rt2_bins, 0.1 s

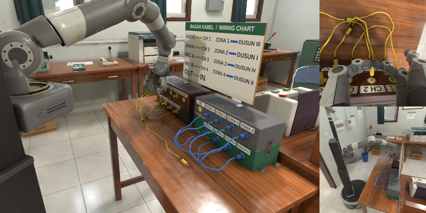R 724 -137 122, -3 17 -98, 62 78 12, 0, tips 0 -13 157, 30 95 176, 0 9 160, -30 94 176. Base. Camera -349 -600 494, 86 36 -37, 39 -92 0

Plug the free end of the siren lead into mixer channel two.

0 129 127 128 128 128 128 255 128 128 128 128 128 128 128 128 128 128 128 128 128 128 128
